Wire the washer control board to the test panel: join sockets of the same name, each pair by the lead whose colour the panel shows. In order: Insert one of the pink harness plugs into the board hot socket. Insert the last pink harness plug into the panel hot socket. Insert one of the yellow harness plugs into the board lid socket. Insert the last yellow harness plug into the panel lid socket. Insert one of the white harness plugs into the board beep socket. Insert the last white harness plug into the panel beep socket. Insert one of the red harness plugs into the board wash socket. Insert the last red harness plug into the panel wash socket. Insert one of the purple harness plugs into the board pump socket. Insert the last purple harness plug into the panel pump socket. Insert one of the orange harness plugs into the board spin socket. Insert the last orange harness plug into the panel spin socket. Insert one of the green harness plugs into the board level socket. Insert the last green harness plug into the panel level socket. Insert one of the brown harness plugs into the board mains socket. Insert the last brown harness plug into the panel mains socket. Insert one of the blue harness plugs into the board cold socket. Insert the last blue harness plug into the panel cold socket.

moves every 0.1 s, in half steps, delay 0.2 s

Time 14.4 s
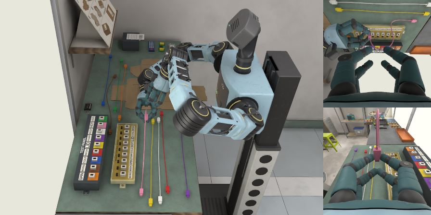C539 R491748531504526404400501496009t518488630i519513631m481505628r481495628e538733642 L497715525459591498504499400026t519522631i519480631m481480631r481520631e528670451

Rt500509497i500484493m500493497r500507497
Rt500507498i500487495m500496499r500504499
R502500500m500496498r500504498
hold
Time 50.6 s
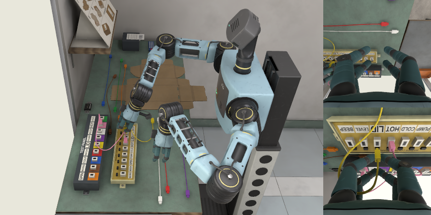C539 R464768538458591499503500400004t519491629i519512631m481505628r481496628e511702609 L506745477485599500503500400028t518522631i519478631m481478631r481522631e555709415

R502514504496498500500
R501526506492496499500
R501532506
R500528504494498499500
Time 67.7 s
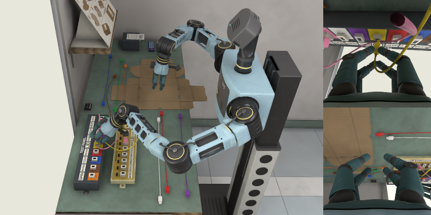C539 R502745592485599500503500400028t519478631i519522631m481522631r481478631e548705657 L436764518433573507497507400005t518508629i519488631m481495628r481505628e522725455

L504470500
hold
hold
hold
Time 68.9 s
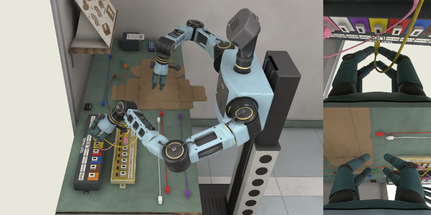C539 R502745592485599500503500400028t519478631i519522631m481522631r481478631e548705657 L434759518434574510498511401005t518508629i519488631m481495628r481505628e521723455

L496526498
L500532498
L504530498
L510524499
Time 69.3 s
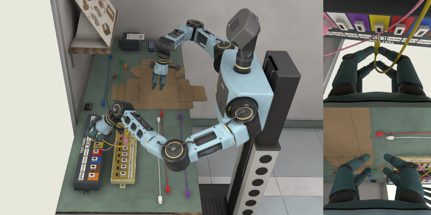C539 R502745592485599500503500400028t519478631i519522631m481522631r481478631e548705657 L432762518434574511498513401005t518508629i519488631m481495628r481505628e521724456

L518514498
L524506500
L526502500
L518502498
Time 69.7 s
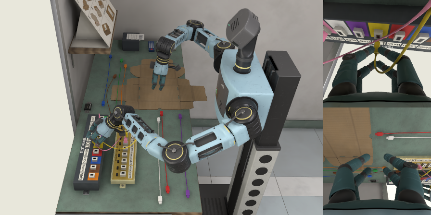C539 R502745592485599500503500400028t519478631i519522631m481522631r481478631e548705657 L434765518434574511498513401005t518508629i519488631m481495628r481505628e522725455

L508502497
L502506498
L500508498
L502510500
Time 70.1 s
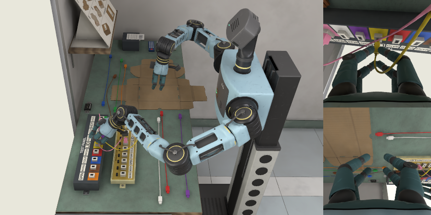C539 R502745592485599500503500400028t519478631i519522631m481522631r481478631e548705657 L435765518434574511498513401005t518508629i519488631m481495628r481505628e523726454

L502512498
hold
hold
hold
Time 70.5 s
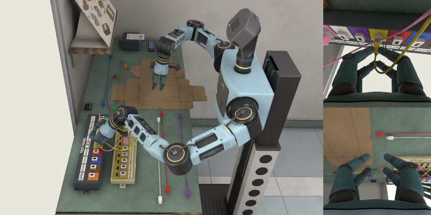C539 R502745592485599500503500400028t519478631i519522631m481522631r481478631e548705657 L436766518434574511498513401005t518508629i519488631m481495628r481505628e523726454

L498514496
L498516496
L500520496
L498522496e498498500
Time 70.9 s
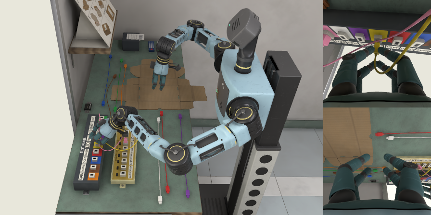C539 R502745592485599500503500400028t519478631i519522631m481522631r481478631e548705657 L436766518434574511498513401004t518508629i519488631m481495628r481505628e523726454

L497522494
hold
hold
hold
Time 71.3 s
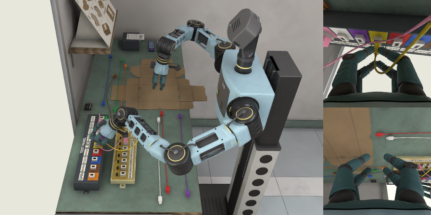C539 R502745592485599500503500400028t519478631i519522631m481522631r481478631e547705657 L436767518434574511498513401004t518508629i519488631m481495628r481505628e523726454

hold
L497524494
L497532494
L499534494
L497528494
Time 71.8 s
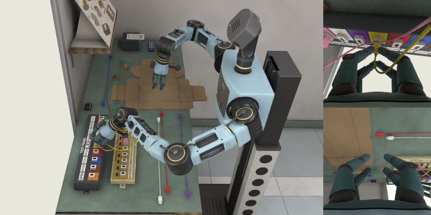C539 R502745592485599499503500400028t519478631i519522631m481522631r481478631e547705657 L436768518434574512498514401004t518508629i519488631m481495628r481505628e523726454

L497518494
L496506496
L496504496
L498504496
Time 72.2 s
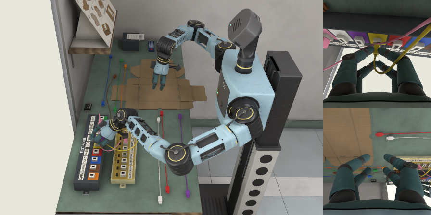C539 R502745592485599500503500400028t519478631i519522631m481522631r481478631e547705657 L436768518434574512498514401004t518508629i519487631m481495628r481505628e523726454

hold
hold
hold
L498506496t501474484i500543466m500533473r500467473
Lt501487493i500528483m500518488r500482488
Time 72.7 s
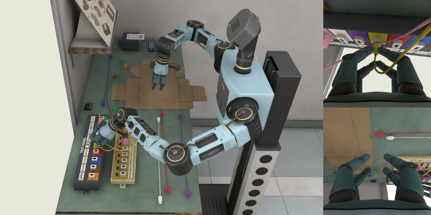C539 R502745592485599500503500400028t519478631i519522631m481522631r481478631e548705657 L436767518434574511498513401005t518508629i519487631m481495628r481505628e523726454

L502502496t500504501i500504497m500496501r500504501
L510494495t500510502i500495500m500487503r500513503
L523478492t500511503i500494500
L541458490t500511502i500493500m500489502r500511502
L561434489i500493500m500491501r500509501
L577418485t500503500i500496500
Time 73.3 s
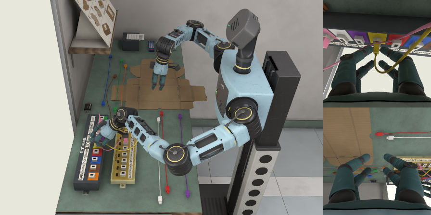C539 R502745592485599499503500400028t519478631i519522631m481522631r481478631e548705657 L437767518434574511498513401017t518516631i519483631m481487630r481513630e523726453

L587408480500498498500
L594406474502494496500
L598420455507482489500
L603438435514470481500
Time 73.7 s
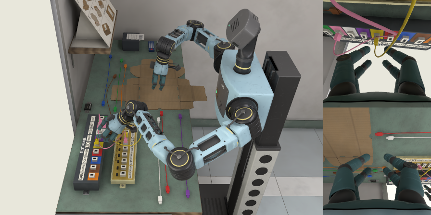C539 R502745592485599499503500400028t519478631i519522631m481522631r481478631e548705657 L449753515434574511499513401029t518522631i519478631m481478631r481522631e526722444

L605462411519454470500e542476434
L607480392525442464500e554480429
L608492378527432460500
L607498374527426460500
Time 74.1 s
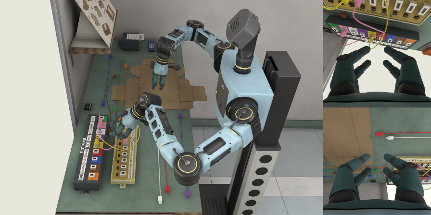C539 R502745592485599499503500400028t519478631i519522631m481522631r481478631e548705657 L465743505440580506517520404029t518522631i519478631m481478631r481522631e533718434

L605510374523422460500
L604522379519420460500
L600546385513420463500
L597566393509418463500
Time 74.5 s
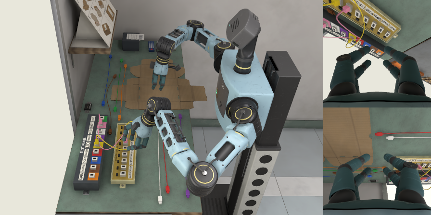C539 R502745592485599499503500400028t519478631i519522631m481522631r481478631e548705657 L482744485457590499557526422029t518522631i519478631m481478631r481522631e545716422

L594586399505416465500
L588598404501416468500
L578604409498418472500
L567604418494424474500
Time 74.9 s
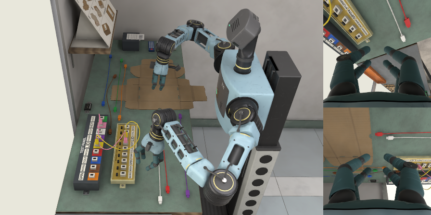C539 R502745592485599500503500400028t519478631i519522631m481522631r481478631e548705657 L497754468478597490588516456029t518522631i519478631m481478631r481522631e558715415

L551588435494438480500
L534568455495454486500
L520542472495472492500
hold
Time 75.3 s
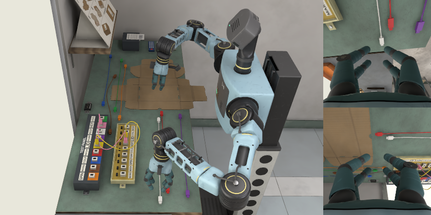C539 R502745592485599500503500400028t519478631i519522631m481522631r481478631e548705657 L507769456496598483600503493029t518522631i519478631m481478631r481522631e565714413

hold
hold
hold
hold
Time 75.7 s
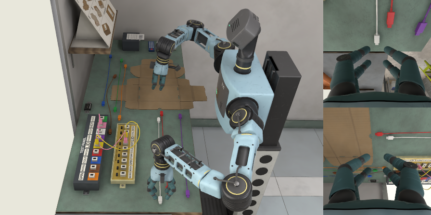C539 R502745592485599500503500400028t519478631i519522631m481522631r481478631e548705657 L509773453500598481600500502029t518522631i519478631m481478631r481522631e565715413

hold
L500502502
L500502504
hold
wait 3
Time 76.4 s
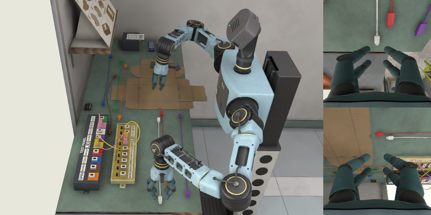C539 R502745592485599500503500400028t519478631i519522631m481522631r481478631e548705657 L508773454500598481600500502029t518522631i519478631m481478631r481522631e565715413

L502518498t500498500i500502500m500502500r500498500
L502534496498500500500
L501556494496500498500
L501568492
L501562492
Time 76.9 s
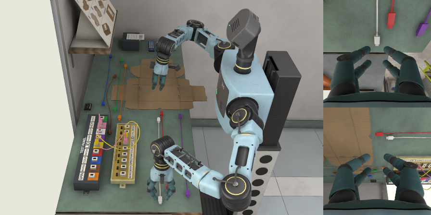C539 R502745592485599500503500400028t519478631i519522631m481522631r481478631e548705657 L508776453500598480600500502026t518521631i519479631m481479631r481521631e565717413

L501550492t500494500i500505500m500505500r500494500
L501530494
Lt500494500i500505500m500505500r500494500
L502508500t500495500i500505500m500505500r500494500
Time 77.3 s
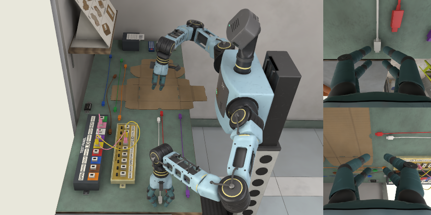C539 R502745592485599500503500400028t519478631i519522631m481522631r481478631e548705657 L508785452501598479600499502020t518518631i519481631m481481631r481518631e565719414

Li500505500m500505500
Lt500498500i500504500m500502500r500499500
L500506500t500488495i500516494m500514494r500485494
L500494500t500482492i500524489m500522489r500478489
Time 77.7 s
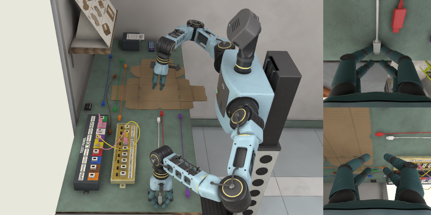C539 R502745592485599500503500400028t519478631i519522631m481522631r481478631e548705657 L508786452501598479600499502014t518514632i519484632m481487631r481512631e565719414

R500500496 L502476500t500485493i500521490m500518491r500482490
R503494484500500502500 L502448504502500500500t500489495i500518492m500511495r500489494
R503484466500500504500 L499424512510500501500t500493498i500512495m500505498r500495498
R500470432499500508500 L493418533528500502500t500496499i500507497m500501500r500499500
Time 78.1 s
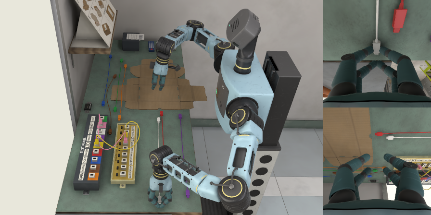C539 R502745591485599500503500400028t519478631i519522631m481522631r481478631e547705657 L508784452501598479600499502009t518511631i519486631m481494629r481505629e565718413

R497454398499500510500e406484436 L485420554546500502500i500509496m500502499r500498499
R497444370499498514500 L477430576566500500500t500494498
R497436354499498516500 L472438595580500501500i500511496m500504498r500496498
R499432348499498516500e395434375 L469444605591498502500t500493497
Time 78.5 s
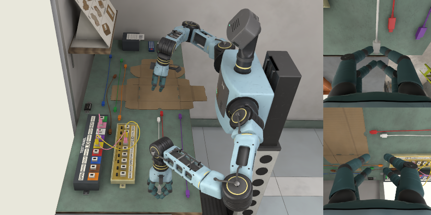C539 R501741583482598500503500400028t519478631i519522631m481522631r481478631e539705652 L507773456500600491600500502011t518512631i519485631m481493629r481506629e566715412

R499430346497500516500e414408367 L467446609595498504500i500512496m500505498r500495498e506496497
R499430346497500516500e434400361 L468446611597498504500t500492497r500494497e500504500
R499430346497500516500e451406354 L466448613597498504500i500514495m500506497r500493497
R498434344497500516500e471406352 L466450613597498504500
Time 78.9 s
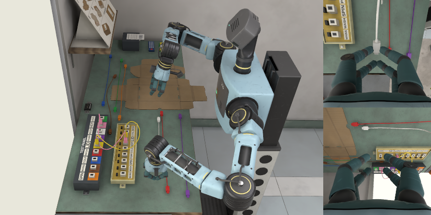C539 R500729556473596500503500400028t519478631i519522631m481522631r481478631e519692628 L502763475500591540600499502010t518512631i519485631m481493629r481506629e567713412

R498438344498498518500e487416351 L464452612597496504500i500513495
R497450350498498518500e497434354 L465454609595496504500r500494497
R498466360497498516500e504458365 L467458603589496504500
R496484386497498512500e508474389 L473466587573496504500
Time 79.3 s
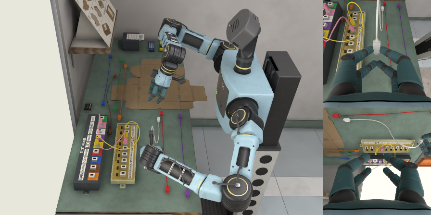C539 R499718531465594500503501400028t519478631i519522631m481522631r481478631e515679604 L497754493499560580600499502010t518512631i519486631m481493629r481505629e564719414

R497498416497498510500 L480476566554496501500
R498502452 L487486539534496501500
L496494522
R501502494 Lt500495498i500509497m500502499r500498499
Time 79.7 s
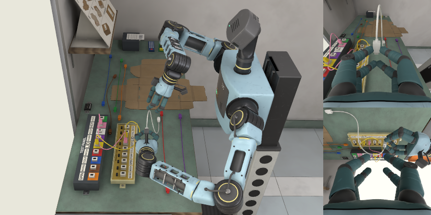C539 R498715513459591500503501400028t519478631i519522631m481522631r481478631e516675589 L492747507498526597600499503010t518512631i519486631m481493629r481505629e561729418

Lt500497499i500506498m500499500r500501500
hold
Lt500496499i500507498m500501500r500499500
Li500508497
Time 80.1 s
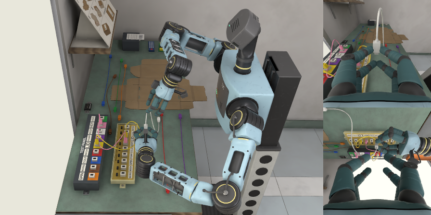C539 R498715511457591499504500400028t519478631i519522631m481522631r481478631e516675588 L492747508497520598600499504011t518512631i519485631m481492629r481507629e561730419

L502500502t500495498r500498499
R503500506
R503500508 L502500504i500507498r500499500
L502500504m500501500
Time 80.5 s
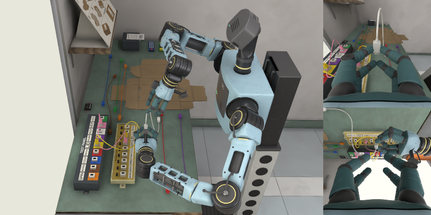C539 R498715511457591498504500400028t519478631i519522631m481522631r481478631e516675588 L492747508497520598600499504011t518512631i519485631m481492629r481506629e561730419

Lr500499500
Li500508497
hold
Lt500496499
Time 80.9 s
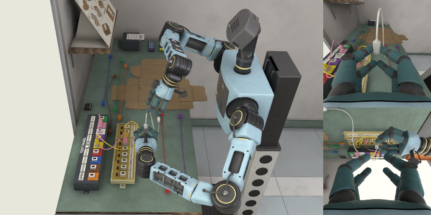C539 R498715512457590498504500400028t519478631i519522631m481522631r481478631e516675588 L492747508497520598600499504011t518512631i519485631m481492630r481507630e561730419

hold
R498508502t500502499i500497499m500498499r500503499
R490524503500502500500t500508498i500488497m500489497r500512497 Li500507498
R480546504t500502499i500496499m500497499r500503499
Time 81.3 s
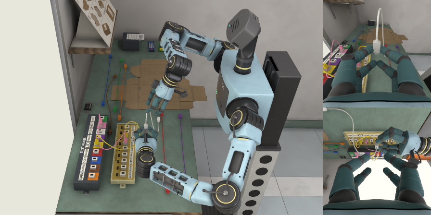C539 R498715512458591498504500400028t519478631i519522631m481522631r481478631e516675588 L492747508497520598600499504011t518512631i519485631m481492630r481507630e561730419

R466572503500504500500t500508498i500487496m500487496r500513496
R460588503500504500500t500498502i500504502m500503502r500496502
R458592502t500498502i500505502m500504502
R464582503
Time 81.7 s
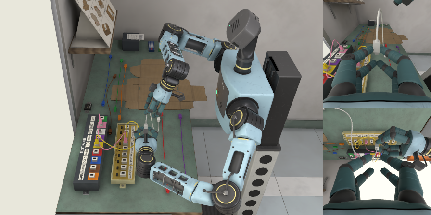C539 R495721512458591499503500400016t519483630i519515629m481515629r481485629e515678589 L492747508496520598600499504011t518512631i519485631m481492630r481507630e561730419

R474562502t500498500r500496501
R484542503t500506500i500495500m500496500r500505500
R492524503t500506500i500495500
Ri500495500m500495500
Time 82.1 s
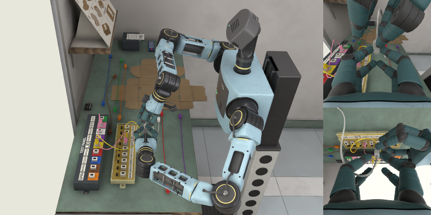C539 R488735512458591500501500400022t519481631i519519631m481519631r481481631e513686589 L492747508497520598600499504011t518512631i519485631m481492630r481507630e561730419

Rt500505500i500495500m500495500r500505500
Ri500496500m500496500r500504500
Rt500508497i500489496m500490496r500511496
Rt500516491i500476487m500478488r500523487 Lt500498500i500504499m500500499r500499500
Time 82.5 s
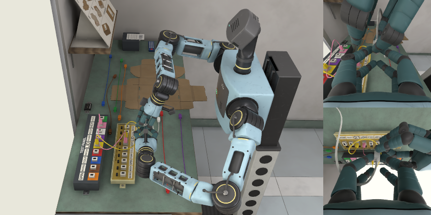C539 R487737512458591500502500400010t519488632i519513631m481513631r481488631e512686589 L492747508496520598600499504011t518512631i519485631m481492630r481507630e561730419

Rt500519489i500472483m500476485r500525484 L502500500t500499500i500501500m500500499r500499500
Rt500514493i500477488m500485492r500515491 L503498494t500502500i500498500m500498500r500502500
Ri500477487m500485491r500515491 L504496478t500504500i500496500m500496501r500504500
Rt500515493i500475486m500483490r500517490 L504492459496502504500t500508499i500492499m500491501r500511500
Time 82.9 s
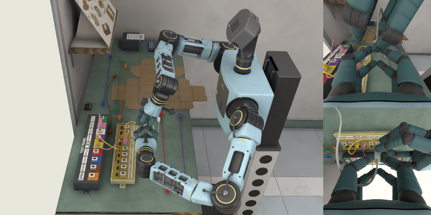C539 R487737512458591500502500400006t519490630i519512631m481506628r481495628e512686589 L492747508497520598600499504012t518513632i519485632m481492629r481507630e561729419

L507490439487506513500i500492499m500490501r500511501
R501504508t500522488i500466477m500474482r500526482 L510488433478510524500t500506499m500491501r500511501
R500512520t500529481i500458465m500465471r500534470 L515488440463516539500i500499500m500494501
R496526543t500529480i500457463m500465470r500535469 L520492454454520550500t500501500i500501500
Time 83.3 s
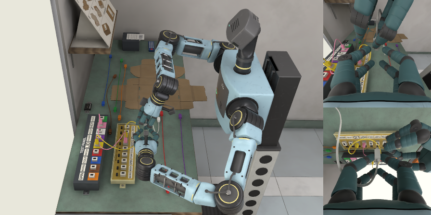C539 R487737512458591500502500400006t519490630i519512631m481506628r481495628e512686589 L492745501497524597600503502027t518520631i519477631m481483630r481516630e564725416

R492544573t500530480i500456463m500464469r500536468e496510565 L521494464445522557500i500502500m500498500
R487562602 L522496472443526559500
R481574622 L522498474441530559500m500499500r500501500
R471580633 L522498476441536557500
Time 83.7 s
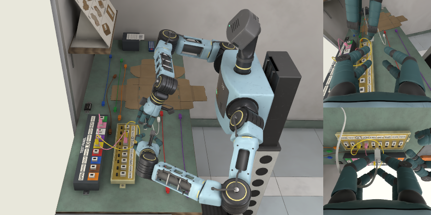C539 R486741519457590499502500400005t519491630i519511631m481505628r481496628e512688598 L495744493497546589595528488029t518522631i519477631m481479631r481521631e567718413

R460578634 L522498474438540554500
R447574629 L522498474438544550500
R432568618e528526592 L522498474438546546500
R424564601500498500500 L522500474437550542500
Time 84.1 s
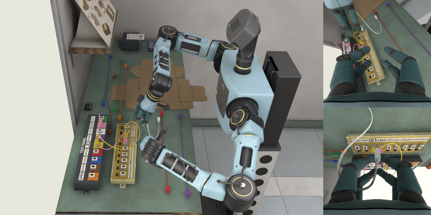C539 R481753539457590499502500400005t519491630i519511631m481505628r481496628e514694617 L498745489494571570578547458028t518522631i519478631m481479631r481522631e567713412

R424560575 L522500476437552538500
R434554550 L522500476437556532500
R450540526t500529481i500456462 L522500476436558526500
R467528513 L522500476436558522500
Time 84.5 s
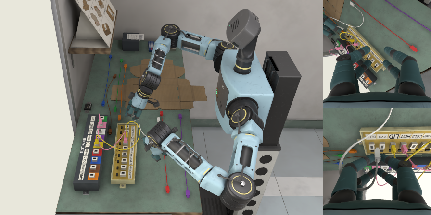C539 R469763554458591498503500400005t519491630i519511631m481505628r481496628e517698626 L501745484491589544551542425028t518522631i519478631m481479631r481522631e564713413

R482516504t500530480i500457463 L522500478437556520500
L520502480443552517500
L517502486455542512500
L511502491468530507500
